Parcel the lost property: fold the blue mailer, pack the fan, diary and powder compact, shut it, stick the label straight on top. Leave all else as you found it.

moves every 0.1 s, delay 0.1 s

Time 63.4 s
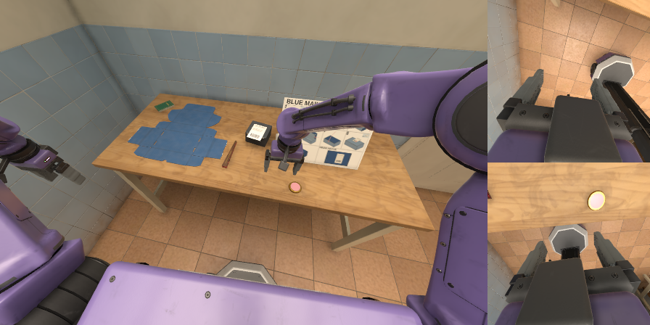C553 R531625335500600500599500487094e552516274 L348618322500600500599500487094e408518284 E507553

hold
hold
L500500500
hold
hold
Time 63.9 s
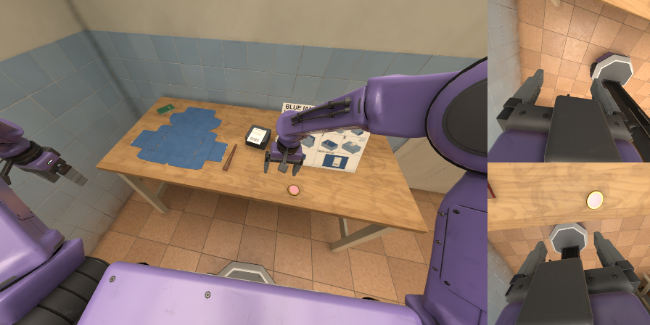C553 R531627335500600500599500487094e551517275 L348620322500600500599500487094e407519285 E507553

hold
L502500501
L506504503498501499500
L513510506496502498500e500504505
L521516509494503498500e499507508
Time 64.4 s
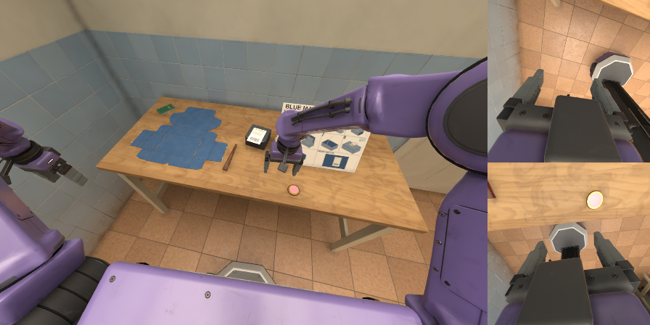C553 R531626335500600500599500487094e551517275 L348620323500600500599500487094e407519285 E507553

L530523512492503497500e499509510
L538528514490504497500e500512514
L546533515488505496500e500515516
L554536515487507497500e500518518
L560539515486508497500e500520519
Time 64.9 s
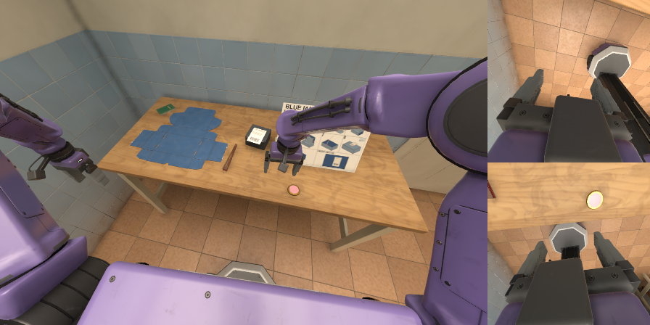C553 R531626335500600500599500487094e551517275 L361630328504599487598494482094e407523290 E507553

L565540515487508498500e500522520
L570539514487508499500e500525521
L574538513489508500500e500527520
L576536513491508501500e500528519
L578532513494508502500e499529517
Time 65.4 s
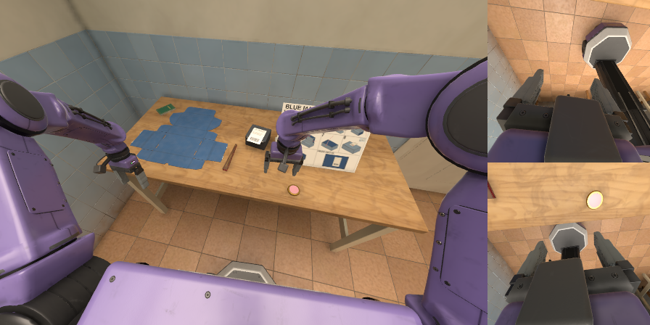C553 R531626335500600500599500487094e551517275 L389647334503594467595487472094e408534299 E507553

L579528514498507502500e499530516
L579522516501505502500e499530514
L577516518504503501500e498529512
L575510520507501500500e497529510
L571505522510498500500e497527508
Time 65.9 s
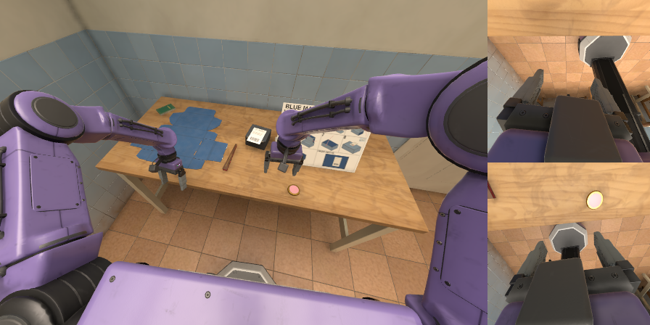C553 R531626335500600500599500487094e551517275 L423659340496593462593489464094e408546306 E507553

L566499525512495499500e496526506
L561493526513493498500e496525505
L554489527513491497500e495523503
L547486527513490496500e495521502
L539484527513489496500e495518501
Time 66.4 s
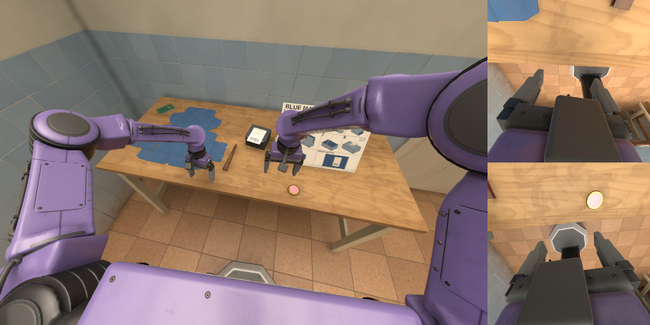C553 R531626335500600500599500487094e551517275 L451659350499597477595494468094e407558309 E507553

L532483525512489496500e495516500
L525483522510490496500e496513500
L519485519508491496500e496510499
L514488515507493497500e496509499
L509492511505494498500e497507499
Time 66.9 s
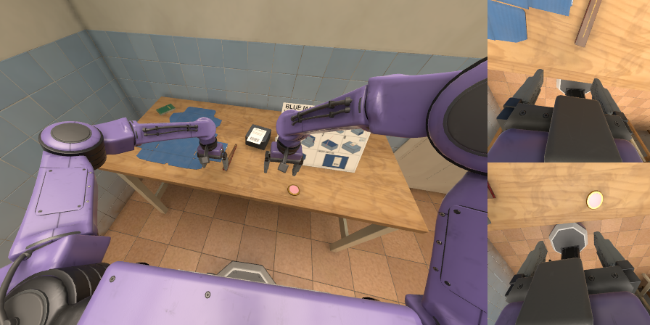C553 R531626335500600500599500487094e551517275 L465652361506600494598493482094e406565310 E507553

L505495506
hold
hold
hold
hold
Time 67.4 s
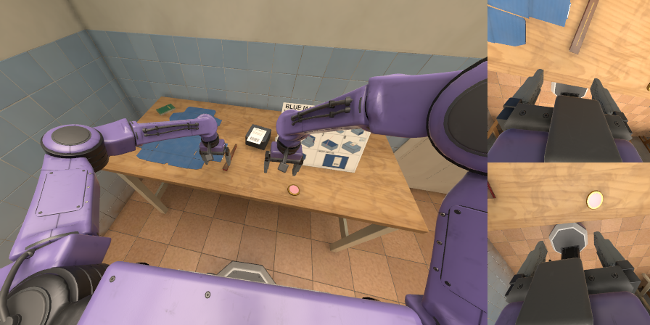C553 R531626335500600500599500487094e551517275 L468649363508600499599492487094e406566310 E507553

B500500504
B500500511
B500500521
B500500530
L498500499 B500500539
B500500547
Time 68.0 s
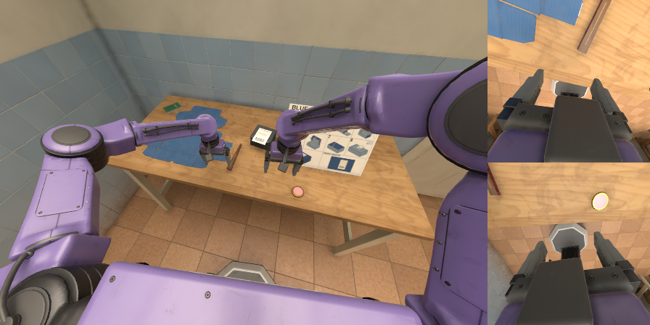C553 R531626335500600500599500487094e551517275 L468649363508600498599492487094e405566310 E507553

R499500500 B500500555
B500500562
L499500500 B500500568
B500500573
R499499499 B500500578
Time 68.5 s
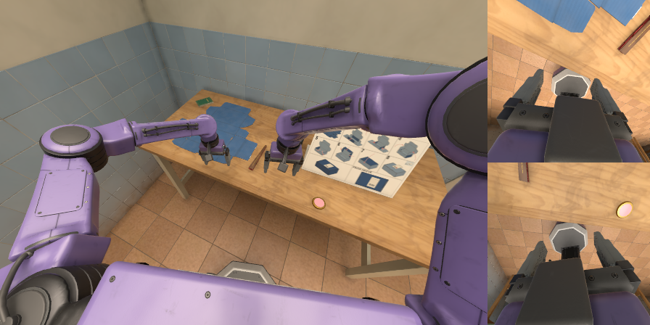C553 R530626335500600500599500487094e551517275 L467649363508600498599492487094e405566310 E507553

B500500583
R499499499 L499499499 B500500586
R499500500 B500500588
B500500589
B500500589
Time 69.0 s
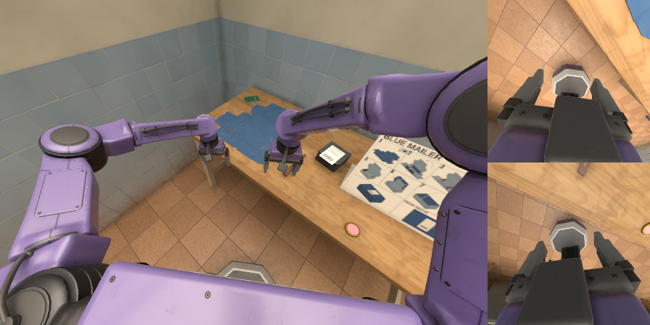C553 R530626335500600500599500487094e551517275 L467649363508600498599492487094e405566310 E507553

B500500588
B500500586
B500500583
B500500579
L501500500 B500500575
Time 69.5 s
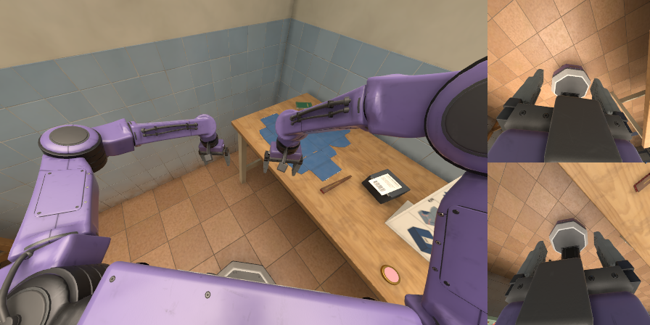C553 R530626335500600500599500487094e551517275 L467649363508600498599492487094e405566310 E507553

B500500569
B500500563
R501500499 B500500556
B500500548
B500500540
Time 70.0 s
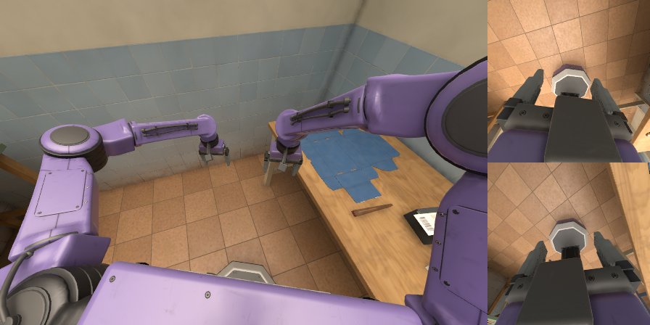C553 R530626335500600500599500487094e551517275 L467649363508600498599492487094e405566310 E507553

L502500500 B500500531
R502500500 B500500522
B500500513
L502499500 B501500505
B506500501
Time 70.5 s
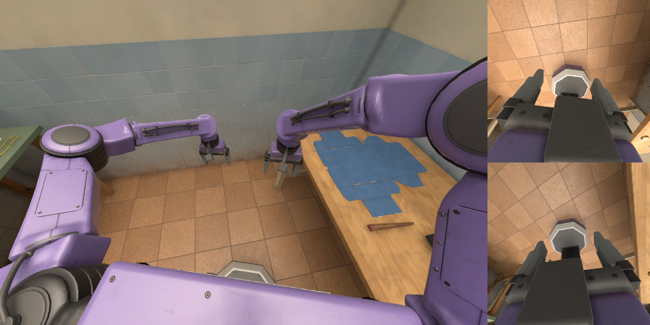C553 R531626335500600500599500487094e551517275 L468649363508600498599492487094e406566310 E507553

R501500500 B513500499
L500501501 B522500500
B530500500
B538500500
B544500500
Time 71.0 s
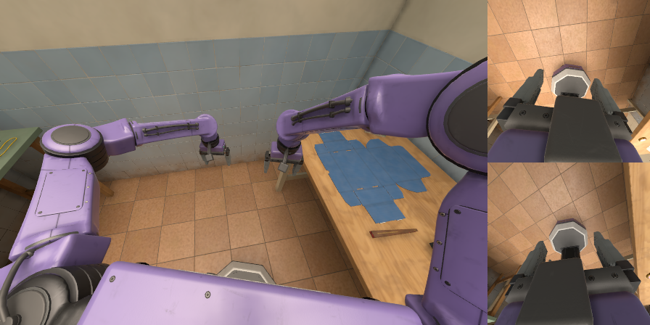C553 R531626336500600500599500487094e551517276 L468649364508600499599492487094e406566311 E507553

B551500500
B557500501
B563500501
B567500501
B571500501
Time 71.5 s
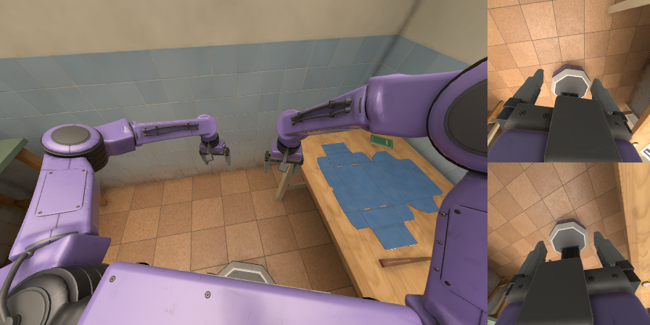C553 R531626336500600500599500487094e551517275 L468649364508600499599492487094e406566311 E507553

R500500500 B574500501
B576500501
B577500501
B577500501
B577500501
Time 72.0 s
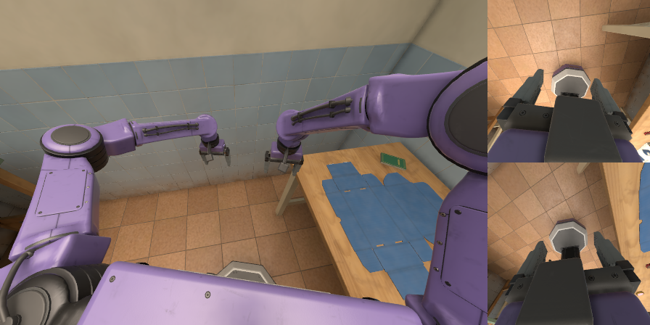C553 R531626335500600500599500487094e551517275 L468649363508600499599492487094e406566310 E507553

B575500501
B572500501
B568500501
L500499499 B564500501
B559500501
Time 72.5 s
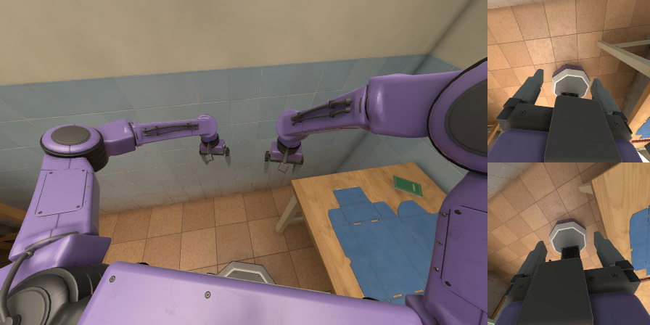C553 R531626335500600500599500487094e551517274 L468650363508600498599492487094e406566309 E507553

B553500501
B547500501
B540500501
B532500500
B524500500
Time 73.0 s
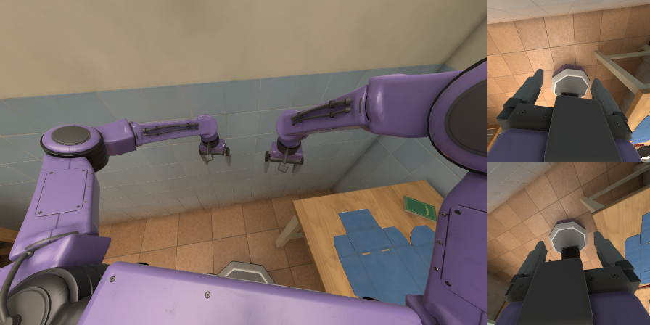C553 R531626335500600500599500487094e551517274 L468650363508600498599492487094e406566309 E507553

B516500500
hold
B502500497
B500500490
B501500480
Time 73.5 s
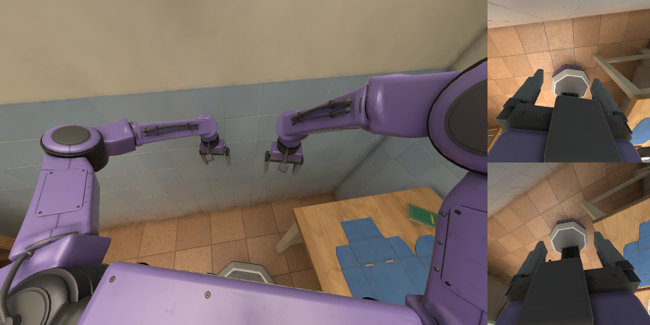C553 R531626335500600500599500487094e551517274 L468650363508600498599492487094e406566309 E507553

B501500471
R502501501 L502501501 B502500462
L502500501 B502500455
R502500499 B502500447
B502500440
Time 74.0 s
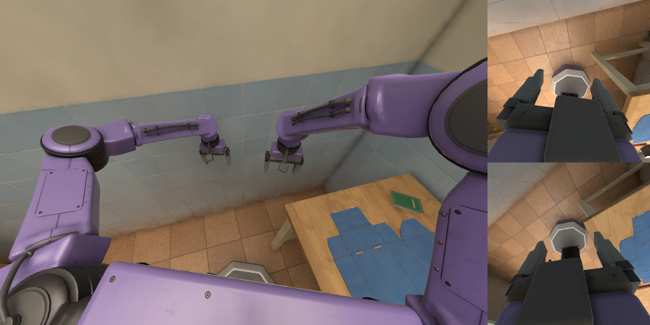C553 R531626335500600500599500487094e551517274 L468650363508600498599492487094e406566310 E507553

B503500433
L501500500 B503500428
B503500423
L501500500 B503500419
R501499499 L501499499 B504500415
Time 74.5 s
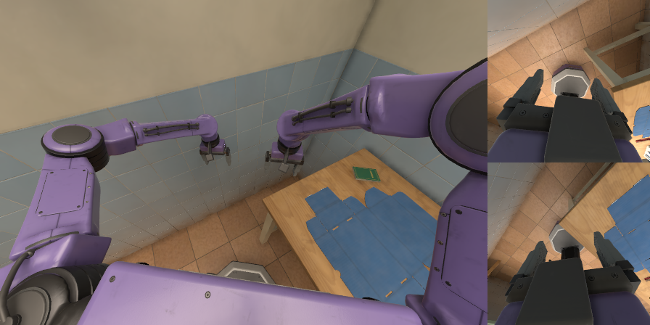C553 R531626335500600500599500487094e552517274 L468649363508600498599492487094e406566310 E507553

B504500413
B504500411
L501500500 B504500411
B504500411
B504500412
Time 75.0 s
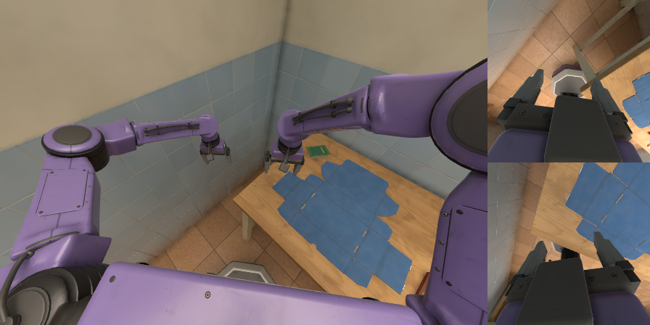C553 R531626335500600500599500487094e552517274 L468649363508600498599492487094e406566310 E507553

B504500414
B504500418
B503500422
B503500427
B503500432
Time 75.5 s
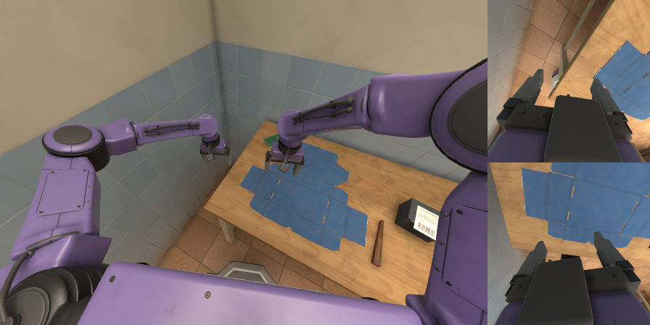C553 R531626335500600500599500487094e552517274 L468649363508600498599492487094e406566310 E507553

L499499499 B503500439
R499500500 B502500446
L498500500 B502500454
B502500462
B502500470
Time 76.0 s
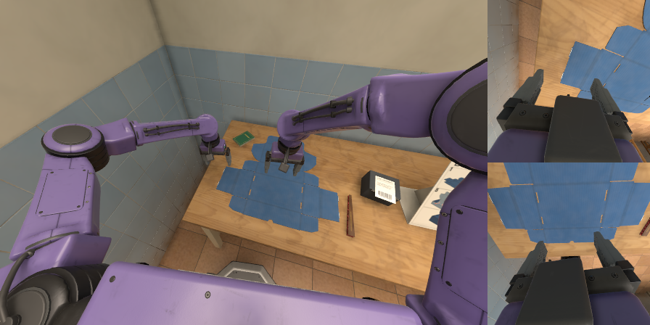C553 R531626335500600500599500487094e551517275 L468649363508600498599492487094e406566310 E507553

R499500500 B501500479
L499500500 B501500488
R498500500 L498500499
hold
hold
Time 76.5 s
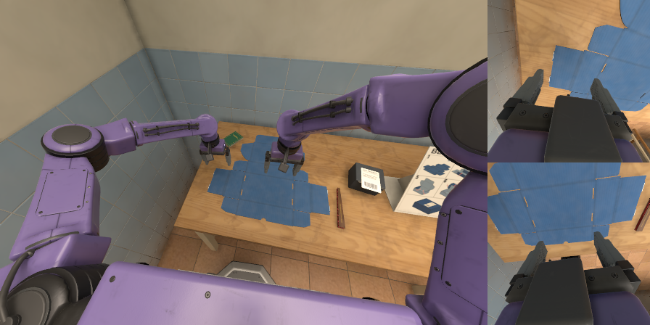C553 R531626335500600500599500487094e551517275 L468649363508600498599492487094e406566310 E507553

hold
hold
E499501
E489507
E475516
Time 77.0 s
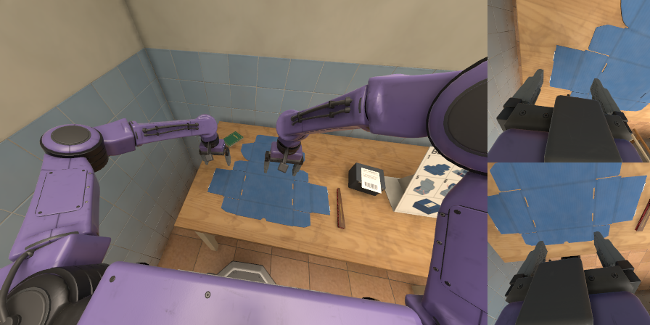C553 R531626335500600500599500487094e551517275 L467649363508600499599492487094e406566310 E507553

E467521
E473517
hold
hold
hold
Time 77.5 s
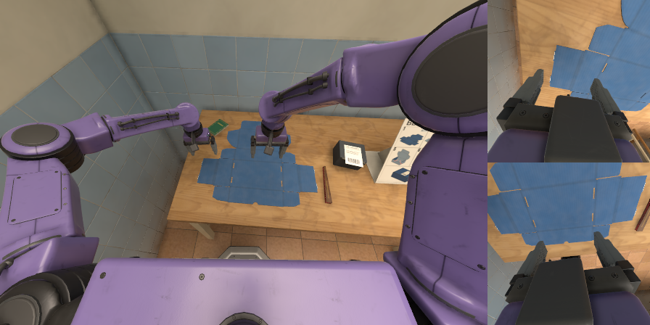C557 R518625340500600500600500499094e546515282 L452648360508600499600492499094e397565300 E500557

hold
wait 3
R498501500499499501500
R493504499498496502500e508506509
R487509499496493504500e516512517
R481512501495490505500e526520525
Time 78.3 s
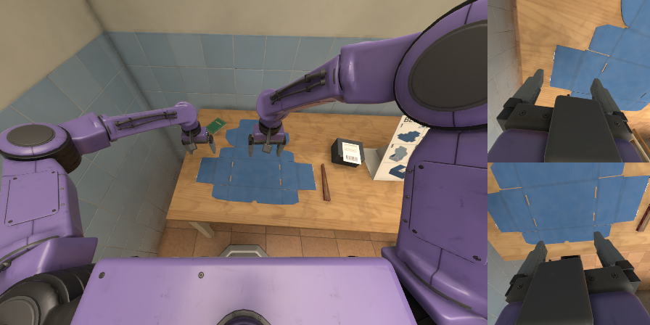C557 R516626340499600498600501502094e546516284 L451648360508600500600492500094e397565299 E500557

R479515505495488508500e534529532
R481516512495488509500e542539536
R489517521497490510500e549548536
R502518532499494510500e554557532
R520522541502499509500e557563525
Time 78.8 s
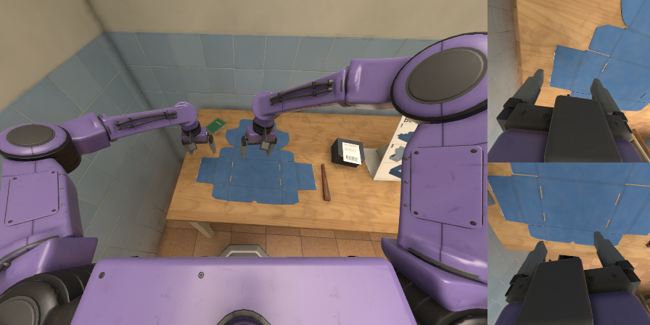C557 R508632344488599490597514518094e561529297 L451648360508600500600492500094e397565299 E500557

R541528548504505506500e558567516
R562535549505510503500e556566507
R579540545505514499500e552564499
R589543536504515495500e546555491
R590541525503515493500e540548487
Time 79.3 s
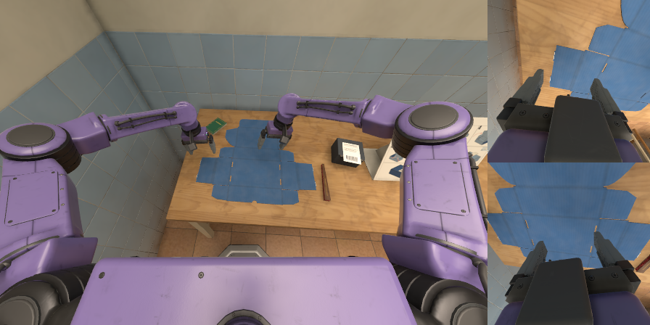C558 R530645364482598497598519509094e584557303 L451648360508600500600492500094e396564299 E500557

R581535515501514492500e531536487
R563526507501511493500e521526488
R539516503500507495500e512513492
R518507501e505506497
hold
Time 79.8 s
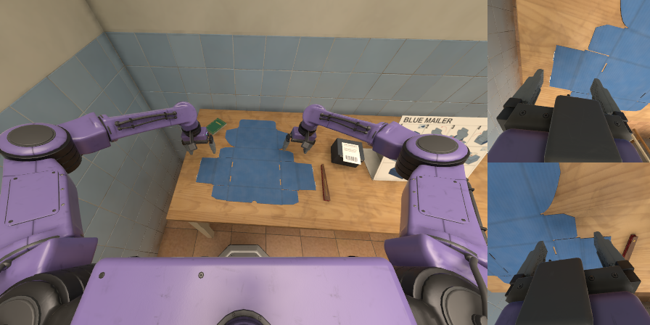C557 R559659369491600500599509492094e597573298 L451648360508600500600492500094e396565299 E500557

hold
hold
hold
hold
L510507511500501500500
L520514521500503500500
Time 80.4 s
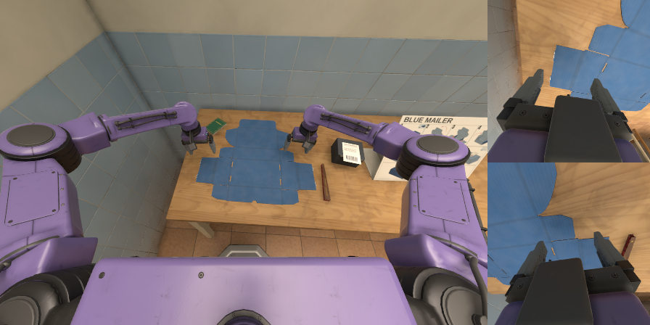C557 R560658369491600500599509492094e597573298 L451648360508600500600492500094e396565299 E500557

L529519530500504500500
L532520532500504500500
L532520533501504500500
L530519530501504499500
L521513521
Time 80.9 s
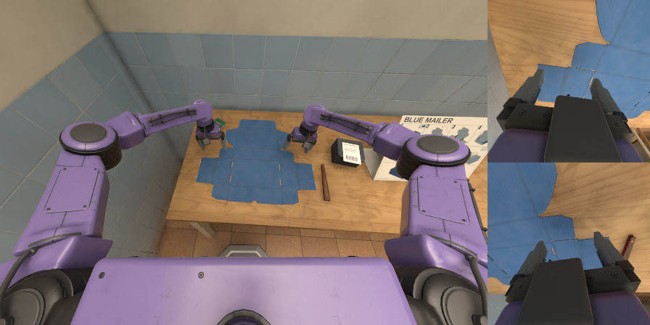C558 R560659369491600500599509492094e597573298 L463656372508600498600492494094e412571307 E500557

hold
hold
L500500500501500500500
hold
R500503500500500500460 L500503500501500500460
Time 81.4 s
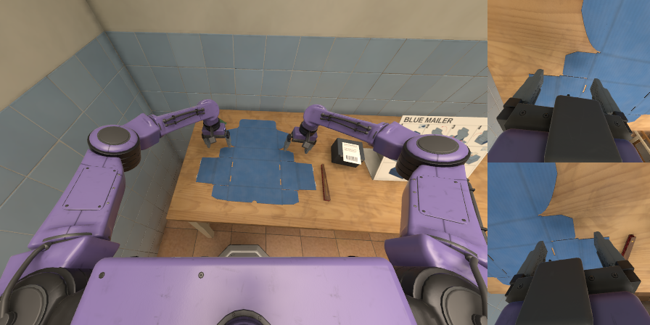C557 R560658369491600500599509492094e597573298 L467658376509600499599491492094e422576309 E500557

R500518500501500500460 L501518500501500500460e503514500
R499534499501500500460 L502534500500500500466
R498539499 L503539500500500500500
R497532501 L503532500
R497521501501500500460 L503521500
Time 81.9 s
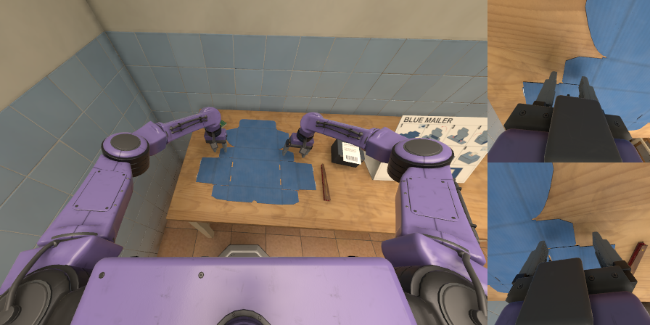C558 R559669369491600501599509492073e595577299 L468669376509600499599491492045e425582309 E500557

R498513500500500499487 L502513499
R498506499 L501507499
R499503499500500500500 L500503500
hold
hold
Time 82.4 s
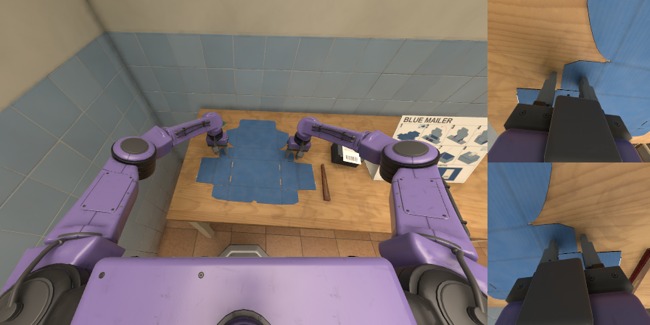C557 R559673370492600501599508493045e593580301 L468673377509600500599491492045e427585309 E500557

hold
R497501500 L503501500
R494500500 L506500500
R491500501 L509500500
R490500501 L508500500
R487500501e495503502 L499500500
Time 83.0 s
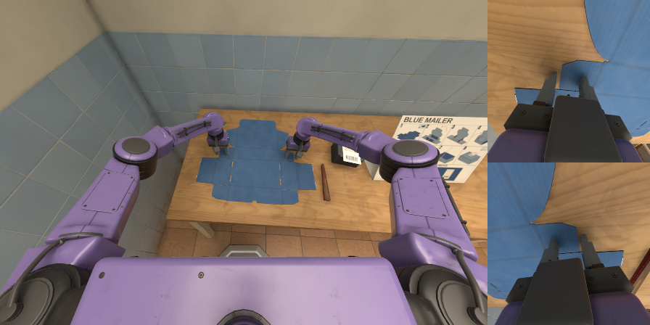C557 R557673369492600501599508493045e592580301 L470673376508600500599492492046e429585309 E500557

R482500501e492505504 L489500501
R477500502 L482500501
R476500502 L481500502
R481500501 L486500501
hold
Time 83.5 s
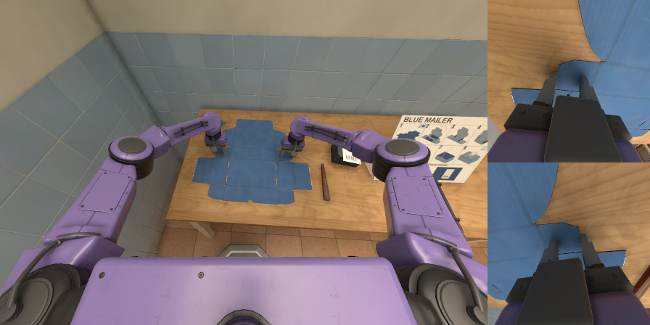C557 R551673370492600501599508492045e588581303 L465673377508600500599492492046e425585308 E500557

R495498500 L500499500
R497497500 L502498500
R497495500 L502496500
R497493500 L502493499
R496490500 L503490499
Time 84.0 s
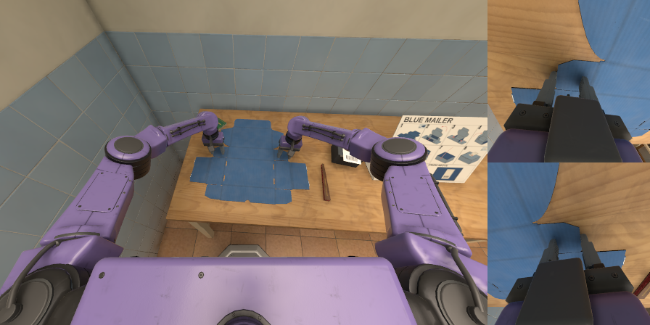C558 R549672370492600501599508492045e588580303 L463672377508600500599492492046e424584308 E500557

R495487500 L505486499
R492482500 L508482499
R490478500 L512478499e497490501
R484475501 L517476498e499490501
R482477501 L519477498
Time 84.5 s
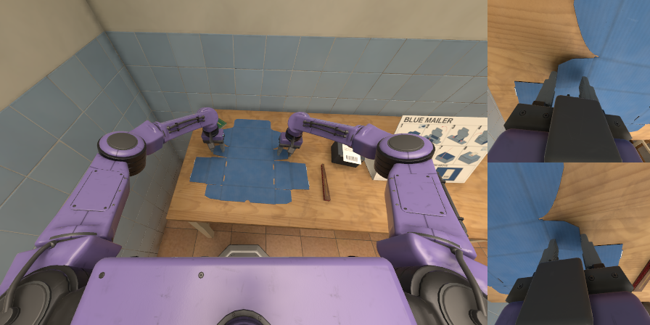C557 R547666370492600501599508492046e588576303 L464666377508600500599492493046e423580309 E500557

R491488500 L510489499
R505503500 L497504500
R516518499 L485518501
R519526499e507517496 L482526501
R512528499 L487528501
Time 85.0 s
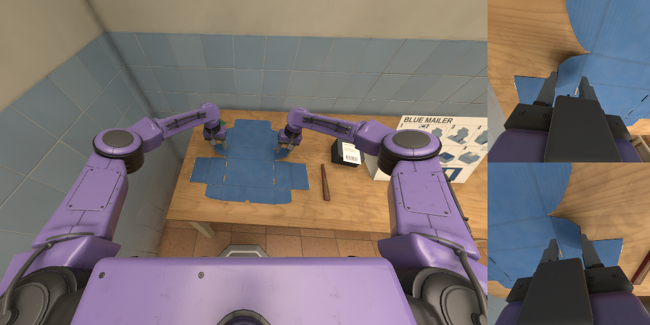C557 R546663370492600501599508492045e589574303 L466663377508600500599492492045e422579309 E500557

R502527500 L496527500
R495518501 L504518500
R492508501 L508509499
R491496500 L509496499
R488489500 L512489498
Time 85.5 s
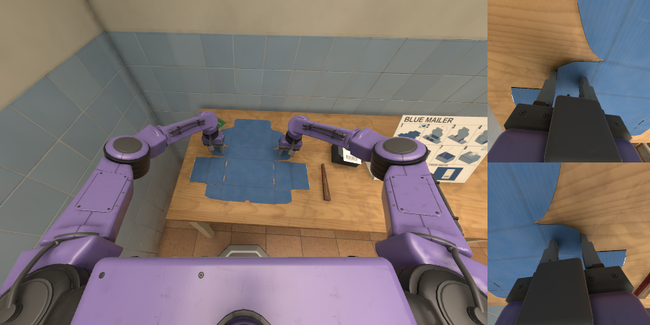C557 R548672370491600501599509492045e588580303 L464672377509600500599491492046e424584308 E500557

R484483501 L516482499
R480480501 L520480498
R476481501 L524482498
R472485501 L527485497
R469489501e490497504 L531490497e510497501
